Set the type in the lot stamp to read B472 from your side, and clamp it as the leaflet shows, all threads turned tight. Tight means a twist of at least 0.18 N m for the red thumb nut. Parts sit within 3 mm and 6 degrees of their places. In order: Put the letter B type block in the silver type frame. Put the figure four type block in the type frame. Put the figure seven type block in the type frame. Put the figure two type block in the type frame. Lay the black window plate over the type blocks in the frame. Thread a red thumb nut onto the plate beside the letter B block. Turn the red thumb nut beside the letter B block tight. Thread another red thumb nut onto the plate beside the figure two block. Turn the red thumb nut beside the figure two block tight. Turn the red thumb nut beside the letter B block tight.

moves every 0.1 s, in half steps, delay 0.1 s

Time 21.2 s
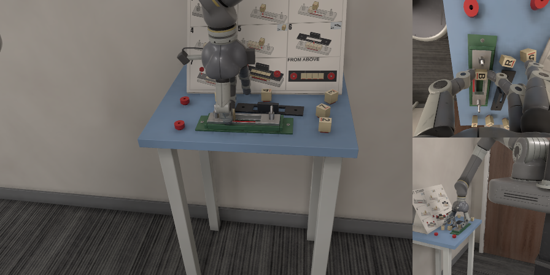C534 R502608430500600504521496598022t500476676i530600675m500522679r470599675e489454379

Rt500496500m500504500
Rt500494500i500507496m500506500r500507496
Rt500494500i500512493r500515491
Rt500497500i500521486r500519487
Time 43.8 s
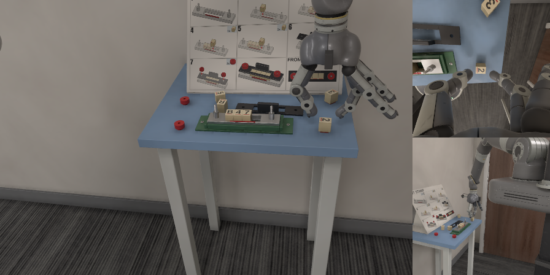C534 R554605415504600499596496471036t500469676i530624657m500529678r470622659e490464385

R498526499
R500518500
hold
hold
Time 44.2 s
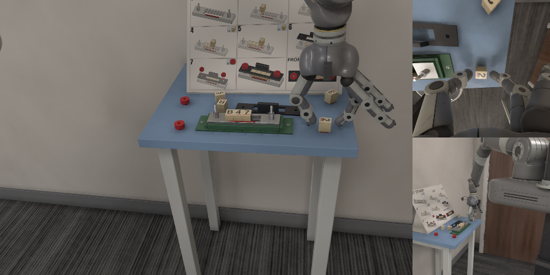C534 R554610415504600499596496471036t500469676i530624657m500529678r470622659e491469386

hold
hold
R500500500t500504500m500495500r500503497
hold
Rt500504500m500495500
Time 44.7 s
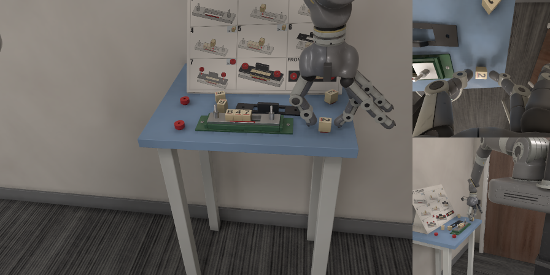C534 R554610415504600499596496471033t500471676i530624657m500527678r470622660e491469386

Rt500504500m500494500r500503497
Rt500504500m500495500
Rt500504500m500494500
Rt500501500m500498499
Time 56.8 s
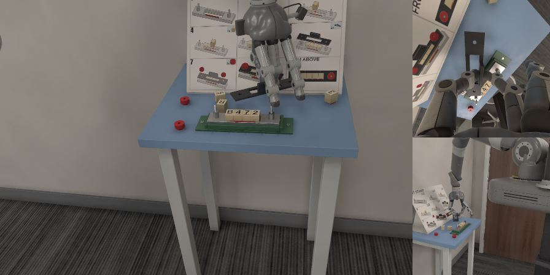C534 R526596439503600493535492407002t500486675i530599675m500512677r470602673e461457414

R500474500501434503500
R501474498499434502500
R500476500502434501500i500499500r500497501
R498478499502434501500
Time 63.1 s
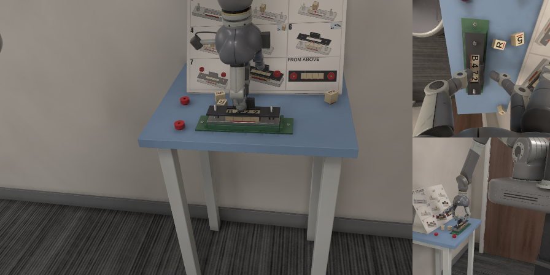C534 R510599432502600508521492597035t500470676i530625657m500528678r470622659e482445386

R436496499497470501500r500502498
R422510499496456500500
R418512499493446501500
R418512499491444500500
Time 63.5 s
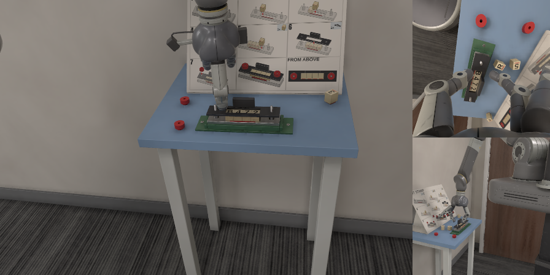C534 R496598432500600505494495600035t500470676i530625657m500528678r470625657e477441388

R420512498492446498500
R422512499494458499500
R429512498496472500500
R443514498498486499500
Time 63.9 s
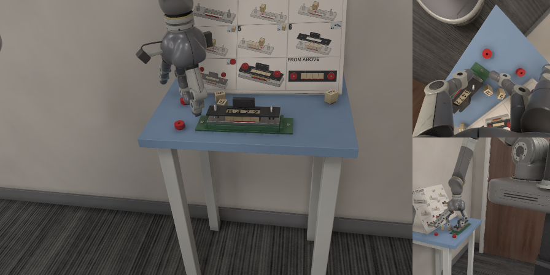C534 R478601431500600500459500591035t500470676i530625657m500528678r470625657e470439396

R458514499500496500500
R476510499
hold
hold
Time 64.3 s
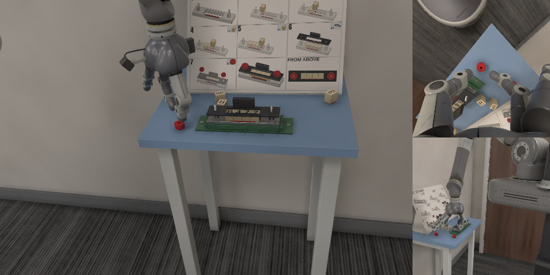C534 R471603431500600500456500590035t500470676i530625657m500528678r470625657e464440402

hold
R500510500500490500500
R500520500500480500500
R500524500500464500500
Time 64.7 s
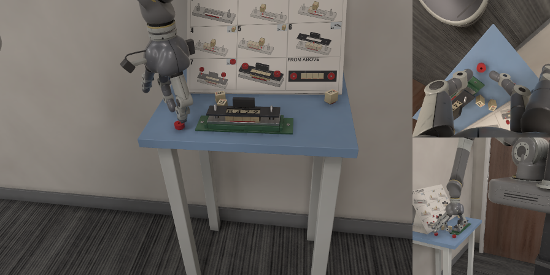C534 R471604431500600500453500588035t500470676i530625657m500528678r470625657e464441403

R500524500500452500500
R498524499500450500500
R500522500500456500500
R500520500500472500500
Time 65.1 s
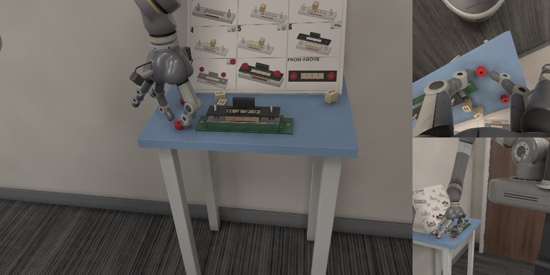C534 R471610431500600500427500569035t500470676i530625657m500528678r470625657e467446404

R500518500500486500500
hold
R500502500
hold
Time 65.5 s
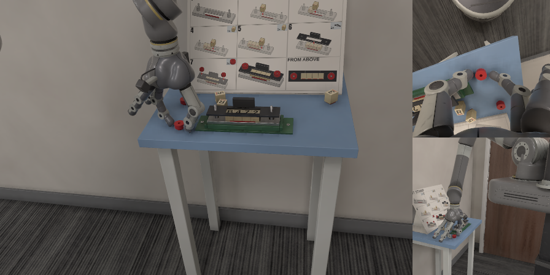C534 R471613431500600499418500557035t500470675i530625657m500528678r470625657e468449405

hold
Rt500504500m500496500
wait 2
Rt500504500m500496500
Rt500504500m500496500
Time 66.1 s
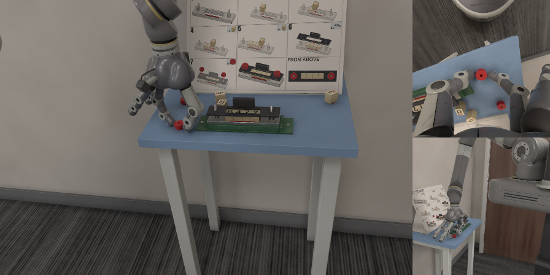C534 R471613431500600499418500557029t500472675i530625657m500525678r470625657e468449405

Rm500496500
Rt500504500m500496500
Rt500501500m500498500
Rt500505498i500496503m500491497r500495504
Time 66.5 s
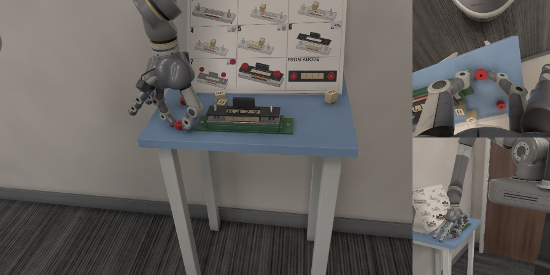C534 R471613431500600499418500557023t500475676i530625657m500522678r470625657e468449405

Rt500509497i500493506m500485494r500493506
R500492500t500510496i500493506m500483493r500493506
R500474500502498501500t500511497i500492506m500484494r500492506
R513458502500494500500t500509497i500492506m500487496r500492506
R532450503500486500500t500505499i500492506m500493498r500492506
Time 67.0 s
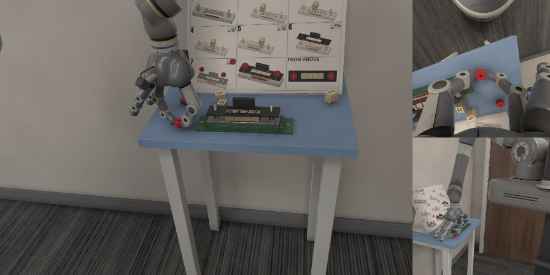C534 R471611431500600500418500557021t500476675i530617663m500520677r470617663e468446403

R551452505500476500500t500504499i500492505r500492505
R566458506500470500500t500505498i500492505m500491497r500492505
R568464507499472502500t500507498i500492505m500489496r500492505
R563466507499480502500t500508498i500492505m500487496r500492505
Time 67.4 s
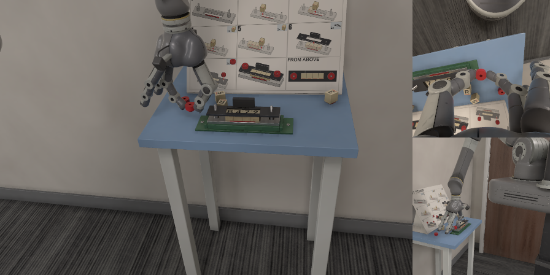C534 R481600432500600500409500542021t500476675i530607670m500521677r470607670e475441391

R555472507500488500500t500509497m500485495r500493504
R540480505t500510496i500497502m500484494
R525488504i500499500
R511494501t500509497m500486495r500498501
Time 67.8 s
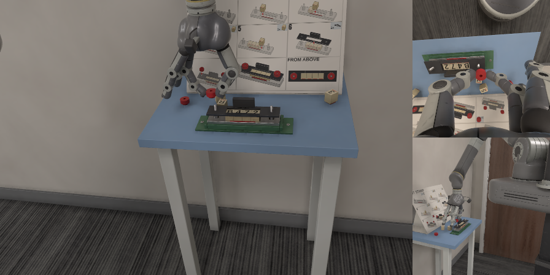C534 R492594433500600500405500532021t500476675i530600675m500520677r470600674e481441382

Rt500505499m500491498r500498501
Rt500504499i500498501m500493498r500499500
hold
R499504497
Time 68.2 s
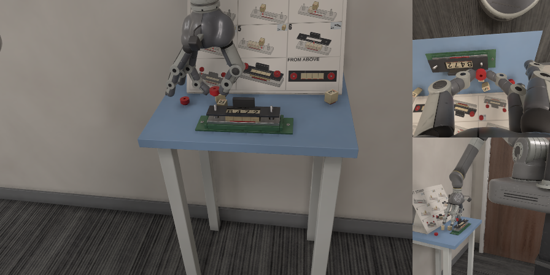C534 R494593433500600500406500533021t500476675i530599675m500521678r470597676e482441382

R498508495501500503500i500499500
R496514494502500505500
R499518493502500505500
R499518493502500505500
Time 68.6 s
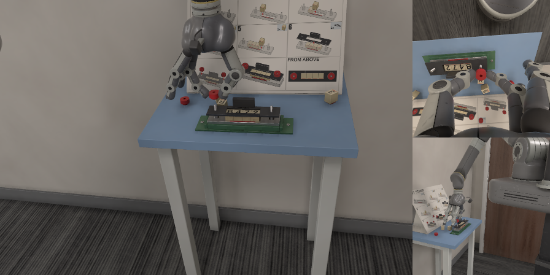C534 R494596432498600500406498533021t500476675i530597675m500521678r470597675e483443381

R499516497
R499514497
R500510500
R500508500
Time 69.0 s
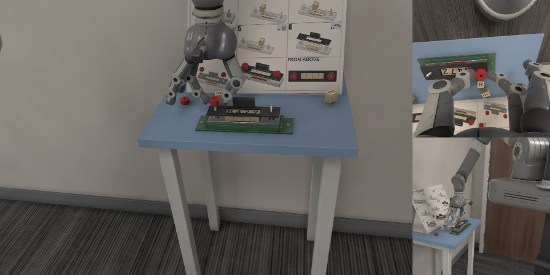C534 R494599432496600501406496533021t500476675i530597675m500521678r470597675e485446380

R500508500
R500510500
R500510500
R500508500500502500500
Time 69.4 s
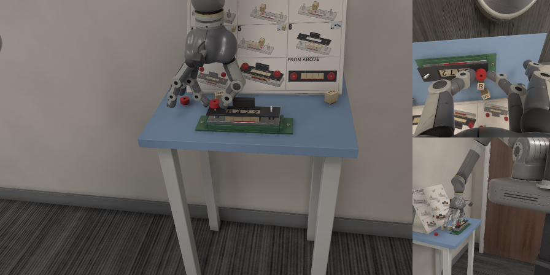C534 R494601432496600501406496533021t500476675i530597675m500521678r470597675e486447381

R500504500500510500500
R500504500500536500500t500505499m500491497e496496504
R498504499500574500500t500506498i500499500m500489496r500499500
R498502499500600500500t500508498m500487495r500498501
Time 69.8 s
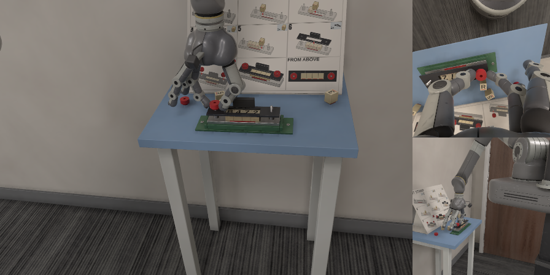C534 R494602432496600501411496544021t500476675i530597675m500521678r470597675e485448381

R500502500500612500500t500509497i500499501m500485495
R500502500500614500500t500510497i500499501m500484494
R500502500500614500500t500511497m500483494
R500502500500614500500r500499500
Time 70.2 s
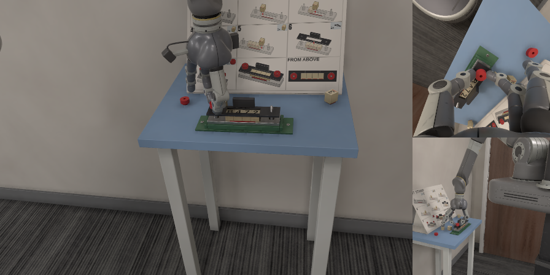C534 R493602432499600504481495598020t500477675i530596676m500520677r470596676e479444389

R500502500500614500500t500510497
R500502500500614500500
R500502500500614500500
R500502500500592500500
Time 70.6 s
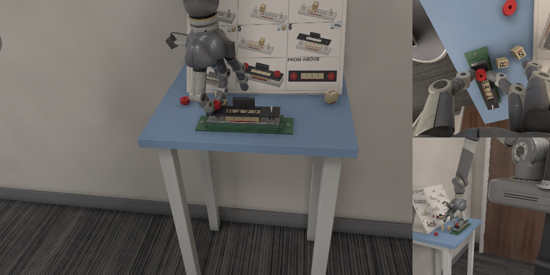C534 R494602432502600504562495578020t500477675i530595676m500520677r470595676e470442397

R500502500498548499500
hold
hold
Rt500508497m500486495
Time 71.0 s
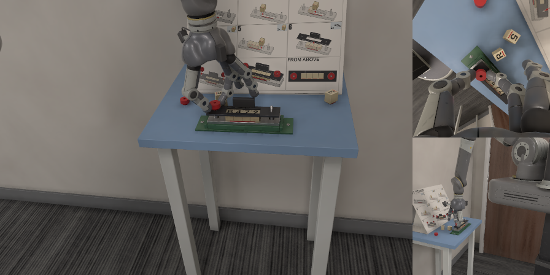C534 R494602432503600503584496554020t500477675i530595676m500520677r470595676e465442402

R501500498499492502500t500503499m500495498
R501494498496454503500t500499500m500501500
R500488500493416505500t500498500m500502500
R500484500496398504500t500497500m500503500
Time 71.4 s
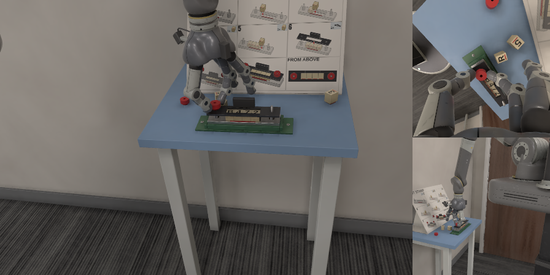C534 R494602432502600502574497567022t500476676i530595676m500522678r470595676e467442401

R502482501499394502500t500497500
R500484500500394500500i500507497m500502500r500507497
R500486500500396500500i500517491m500502500r500516491
R500490500500396500500t500499500i500517490r500517491
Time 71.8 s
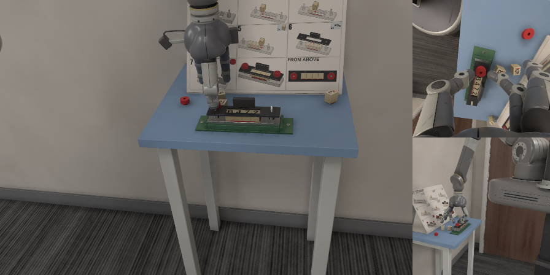C534 R493598432500600500494500600028t500473676i530599675m500524678r470598675e473440394

R500496500500396500500i500514490r500516490
R500500500500396500500i500511492r500514490
R500502500500396500500i500512491r500512491
R500500500500396500500i500509493
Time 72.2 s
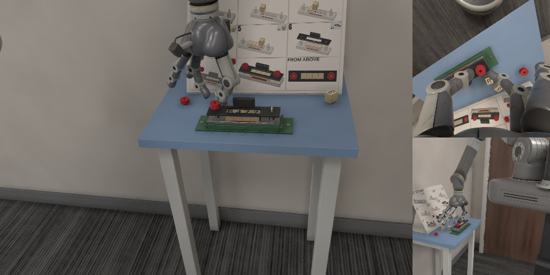C534 R494597432500600500423500564030t500472676i530618663m500526678r470618663e478441387

R500500500500396500500r500504496
R500500500500394500500i500502498r500501499
R500502500500396500500r500501499
R501504498500396500500
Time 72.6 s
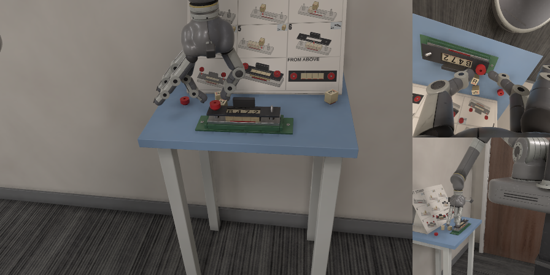C534 R494597432500600500400500498030t500472676i530624658m500526678r470623658e484444380

R500508500500402500500i500503498
R500506500500440500500
Ri500502498
hold
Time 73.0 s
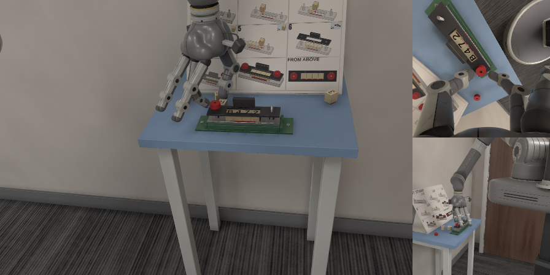C534 R494598432500600500422500437030t500472676i530624658m500526678r470625657e488447377

hold
R500500500500500500500t500506500i500501499m500497501r500502498
hold
Rt500506500m500497501r500501499
Rm500496500
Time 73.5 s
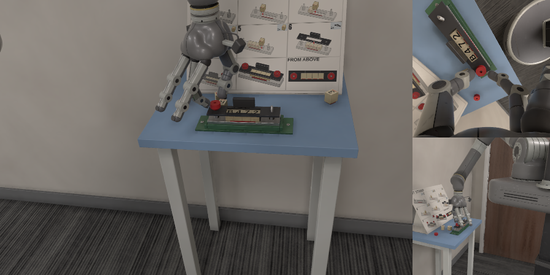C534 R494598432500600500423500436025t500476676i530625656m500524679r470626656e488447377

Rm500495499
Rm500495499
Rm500496499
Rm500497500
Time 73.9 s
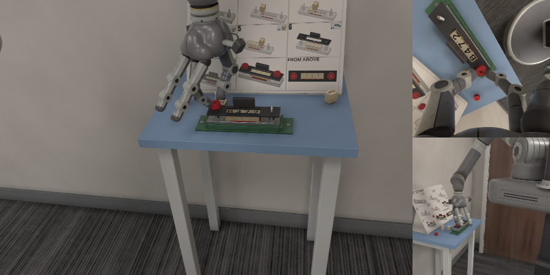C534 R494598432500600500423500436017t500479676i530626656m500519678r470626655e488447377

hold
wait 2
R501508498
R501516498500508500500
R503514499500544500500e487500527
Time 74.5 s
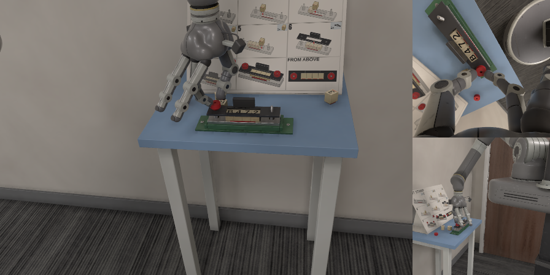C534 R494599432500600500423500436014t500479676i530626656m500516678r470626655e488448377

R503512499500586500500m500502502
R502512501501606498500t500501501m500501502
R502510501500610500500t500502501m500499501
R502510501500612500500m500498501
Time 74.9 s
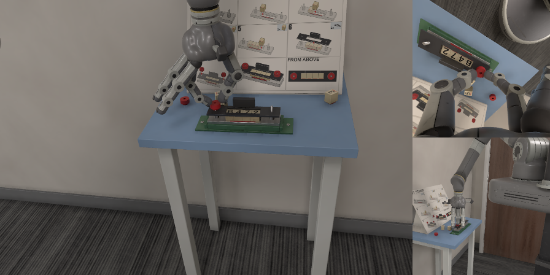C534 R493599432500600500401500485014t500479676i530626656m500516677r470626656e484445382

R502512501498614499500t500503501
R503512499498614499500t500502500m500497501
R503512499500612500500
R503512499500612500500
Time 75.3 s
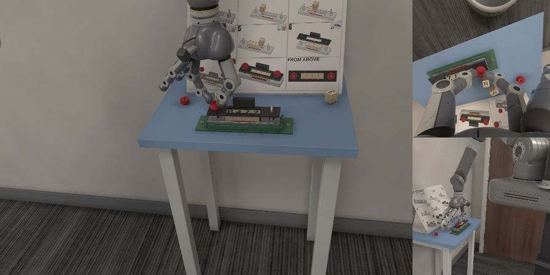C534 R494599432500600500424500565013t500479677i530626656m500516677r470626656e478442389

R503512499498612499500
R501512498498612499500
R502512496500612500500
R502512496500612500500
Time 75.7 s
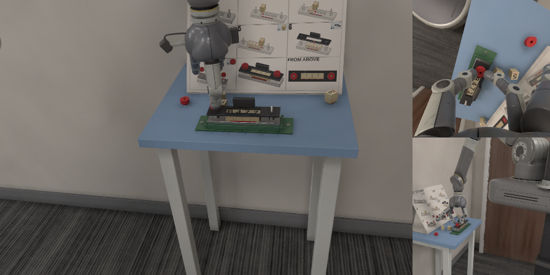C534 R494599432500600500489500599013t500479677i530626656m500515677r470626656e472441395

R502512496497612501500
R500512496497612501500
R500514496500612500500
R498514495500612500500
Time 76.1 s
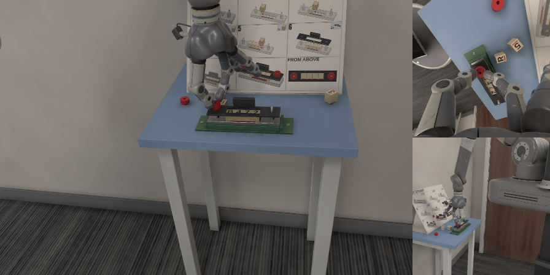C534 R494599432500600500575500566013t500479677i530626656m500515677r470626656e465440401

R497512496499612502500
R497514496497612501500
R497514496497612501500
R496514498500612500500t500501498m500503501
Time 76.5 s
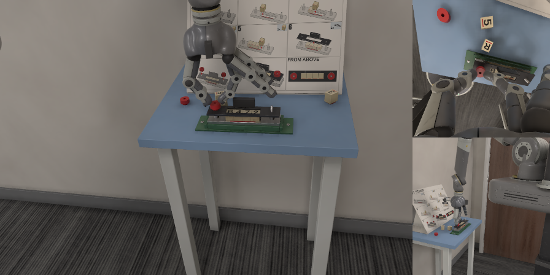C534 R495599432500600500599500487012t500479677i530626656m500515677r470626656e459441408

R496514498500612500500t500500498m500504502
R496512498499612502500m500505502
R497512501499612502500t500500498m500504502
R497512501500612500500t500501499
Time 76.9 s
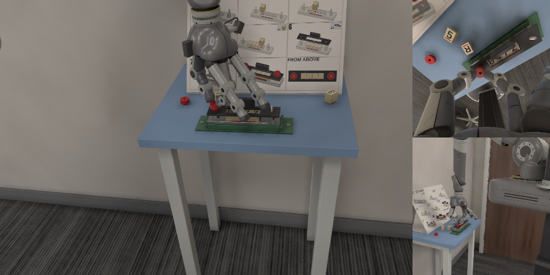C534 R494599431500600500555500417014t500478676i530626656m500516677r470626656e450443415

R497508501500612500500t500502499
R498506499500612500500
R500506500500608500500
R500504500498570499500
